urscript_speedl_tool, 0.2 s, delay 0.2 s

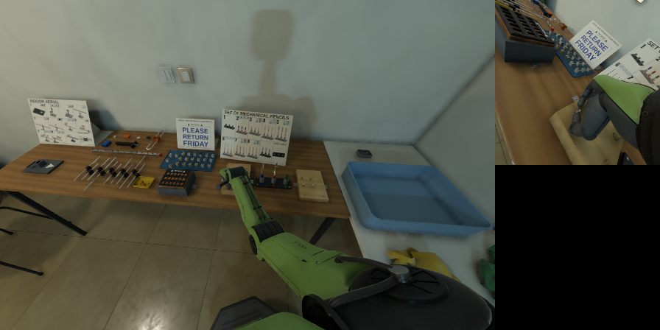R -112 693 544, -4 100 8, -45 -9 89, 8, tips 18 31 106, 18 63 108, 6 44 74, -10 40 66. Base. Head -17 45. Camera 737, 0 71 70, 100 0 0

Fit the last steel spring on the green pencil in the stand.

speedl(in_tool([0.000, 0.000, 0.000, 0.00, 0.00, 0.00]), a=5)
rq_move(255)
set_thumb([0.000, 0.005, 0.000])
set_index([-0.001, -0.019, 0.001])
set_middle([0.000, 0.000, 0.000])
set_ring([0.000, 0.000, 0.000])
set_base([0.000, 0.000, 0.00])
set_head([0.00, 0.00])
